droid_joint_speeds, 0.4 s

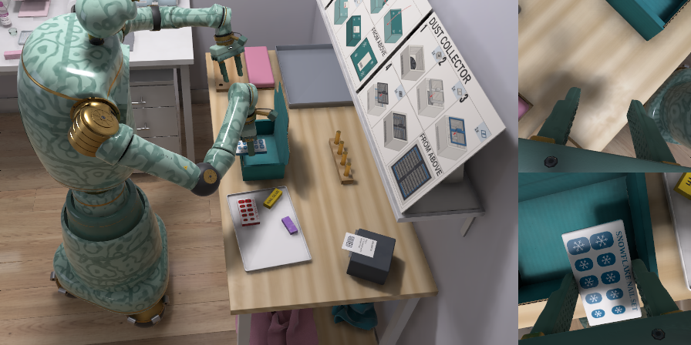R joints 66 13 -61 94 99 -136 114, 513 -43 107, 14 -1 -99, 0 -100 1, 55. L joints 47 54 -31 114 110 -109 17, 489 261 153, 19 -33 -93, -86 -50 0, 50. Torso joints 267. Base. Camera 323 -1259 1348, 12 66 -74, 99 -13 4

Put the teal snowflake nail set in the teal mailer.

[0.02, -0.11, -0.03, -0.10, -0.04, 0.01, 0.05, 0.52, 0.00, 0.00, 0.00, 0.00, 0.00, 0.00, 0.00, 0.55, -0.001, 0.000, 0.000, 0.000]
